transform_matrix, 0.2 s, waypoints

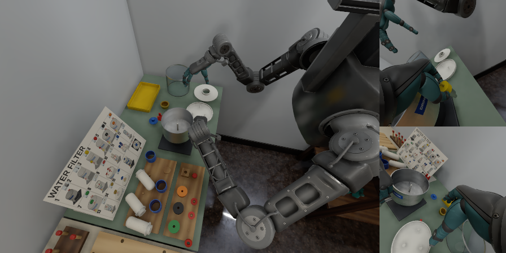R 508 -173 1033, 0 0 -100, 94 35 0, 96, tips 15 -12 123, 21 106 124, 4 106 125, -13 107 122. L 441 22 895, 2 -12 -99, -7 99 -12, 12, tips 17 -29 123, 15 -68 125, 6 -43 70, -10 -40 62. Base. Camera 434 517 1638, 8 -56 -82, -98 -19 3
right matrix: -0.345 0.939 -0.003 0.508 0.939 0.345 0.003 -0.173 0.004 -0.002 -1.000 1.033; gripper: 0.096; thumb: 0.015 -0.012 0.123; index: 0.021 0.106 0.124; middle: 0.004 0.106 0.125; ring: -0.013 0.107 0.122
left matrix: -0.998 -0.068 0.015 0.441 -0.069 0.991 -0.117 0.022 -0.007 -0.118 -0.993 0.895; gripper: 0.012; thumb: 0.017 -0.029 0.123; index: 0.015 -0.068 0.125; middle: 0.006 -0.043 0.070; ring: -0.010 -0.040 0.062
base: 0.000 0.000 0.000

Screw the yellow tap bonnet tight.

right matrix: -0.345 0.938 -0.004 0.508 0.938 0.345 0.004 -0.172 0.005 -0.002 -1.000 1.033
left matrix: -0.755 0.649 -0.091 0.440 0.655 0.750 -0.090 0.022 0.010 -0.127 -0.992 0.895; gripper: 0.000; thumb: 0.015 -0.043 0.120; index: 0.017 -0.050 0.120; middle: 0.006 -0.043 0.066; ring: -0.010 -0.041 0.059
